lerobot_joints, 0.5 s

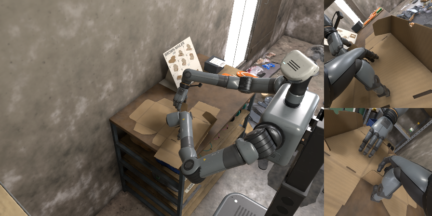R joints 52 24 -31 56 80 -81 -71, 646 -108 38, 0 1 -100, -6 100 1, 27, tips 17 16 108, 27 75 109, 6 44 75, -13 40 67. L joints 40 42 -53 99 76 -55 -33, 535 33 16, 2 -3 -100, -15 99 -3, 96, tips 17 11 121, 29 -106 123, 6 -107 125, -18 -107 121. Torso joints 717. Base. Camera -35 1011 1249, 44 -59 -68, -80 -59 0
{"right_j1.pos": 51.7, "right_j2.pos": 24.2, "right_j3.pos": -31.4, "right_j4.pos": 56.3, "right_j5.pos": 80.3, "right_j6.pos": -81.0, "right_j7.pos": -71.1, "right_grip.pos": 28, "right_thumb_x.pos": 17.1, "right_thumb_y.pos": 15.9, "right_thumb_z.pos": 107.6, "right_index_x.pos": 26.6, "right_index_y.pos": 75.4, "right_index_z.pos": 109.4, "right_middle_x.pos": 5.6, "right_middle_y.pos": 43.7, "right_middle_z.pos": 74.9, "right_ring_x.pos": -13.1, "right_ring_y.pos": 40.2, "right_ring_z.pos": 66.7, "left_j1.pos": 39.9, "left_j2.pos": 41.8, "left_j3.pos": -53.1, "left_j4.pos": 98.8, "left_j5.pos": 75.9, "left_j6.pos": -55.4, "left_j7.pos": -33.2, "left_grip.pos": 100, "left_thumb_x.pos": 17.1, "left_thumb_y.pos": 11.4, "left_thumb_z.pos": 121.3, "left_index_x.pos": 29.1, "left_index_y.pos": -106.2, "left_index_z.pos": 123.4, "left_middle_x.pos": 5.6, "left_middle_y.pos": -107.3, "left_middle_z.pos": 124.6, "left_ring_x.pos": -18.0, "left_ring_y.pos": -107.0, "left_ring_z.pos": 121.0, "t1.pos": 717.4, "forward.pos": 0.0, "left.pos": 0.0, "turn_left.pos": 0.0}

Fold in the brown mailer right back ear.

{"right_j1.pos": 52.7, "right_j2.pos": 23.5, "right_j3.pos": -31.5, "right_j4.pos": 54.2, "right_j5.pos": 80.5, "right_j6.pos": -80.9, "right_j7.pos": -72.0, "right_grip.pos": 17, "right_thumb_x.pos": 17.1, "right_thumb_y.pos": 21.7, "right_thumb_z.pos": 107.6, "right_index_x.pos": 25.1, "right_index_y.pos": 64.9, "right_index_z.pos": 109.4, "right_middle_x.pos": 5.6, "right_middle_y.pos": 43.7, "right_middle_z.pos": 75.0, "right_ring_x.pos": -13.1, "right_ring_y.pos": 40.2, "right_ring_z.pos": 66.8, "left_j1.pos": 40.0, "left_j2.pos": 40.7, "left_j3.pos": -54.5, "left_j4.pos": 96.3, "left_j5.pos": 75.6, "left_j6.pos": -55.9, "left_j7.pos": -33.7, "left_grip.pos": 90, "left_thumb_x.pos": 17.2, "left_thumb_y.pos": 7.5, "left_thumb_z.pos": 122.7, "left_index_x.pos": 29.1, "left_index_y.pos": -106.0, "left_index_z.pos": 123.5, "left_middle_x.pos": 5.6, "left_middle_y.pos": -94.4, "left_middle_z.pos": 127.6, "left_ring_x.pos": -18.0, "left_ring_y.pos": -107.0, "left_ring_z.pos": 121.0, "t1.pos": 716.3, "forward.pos": 0.0, "left.pos": 0.0, "turn_left.pos": 0.0}
